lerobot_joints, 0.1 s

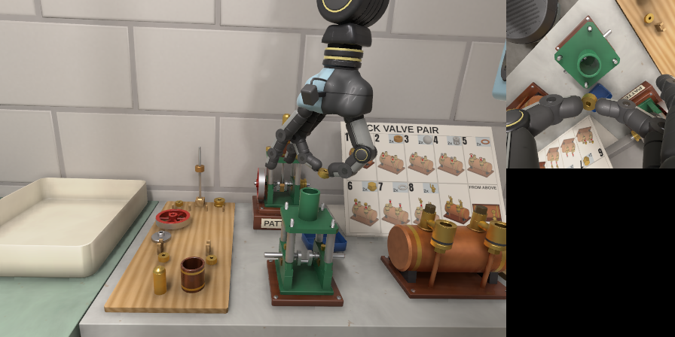R joints -29 39 13 124 -25 16 -4, 474 352 217, 3 6 -100, 40 92 6, 14, tips 0 -22 158, 30 94 176, 0 16 160, -30 95 176. Torso joints 772. Base. Camera -63 310 376, 91 29 -29, 32 -95 4
{"j1.pos": -28.6, "j2.pos": 39.1, "j3.pos": 13.1, "j4.pos": 123.5, "j5.pos": -25.1, "j6.pos": 16.3, "j7.pos": -4.0, "grip.pos": 9, "thumb_x.pos": 0.0, "thumb_y.pos": -21.6, "thumb_z.pos": 157.9, "index_x.pos": 30.3, "index_y.pos": 94.4, "index_z.pos": 176.4, "middle_x.pos": 0.0, "middle_y.pos": 15.8, "middle_z.pos": 159.9, "ring_x.pos": -30.3, "ring_y.pos": 95.2, "ring_z.pos": 176.4, "t1.pos": 771.8, "forward.pos": 0.0, "left.pos": 0.0, "turn_left.pos": 0.0}

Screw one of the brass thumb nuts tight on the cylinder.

{"j1.pos": -31.1, "j2.pos": 42.9, "j3.pos": 9.7, "j4.pos": 122.8, "j5.pos": -25.8, "j6.pos": 12.8, "j7.pos": -2.1, "grip.pos": 0, "thumb_x.pos": 0.0, "thumb_y.pos": -16.7, "thumb_z.pos": 155.4, "index_x.pos": 30.3, "index_y.pos": 95.1, "index_z.pos": 175.7, "middle_x.pos": 0.0, "middle_y.pos": 9.4, "middle_z.pos": 156.6, "ring_x.pos": -30.3, "ring_y.pos": 95.1, "ring_z.pos": 176.5, "t1.pos": 771.9, "forward.pos": 0.1, "left.pos": 0.0, "turn_left.pos": 0.0}
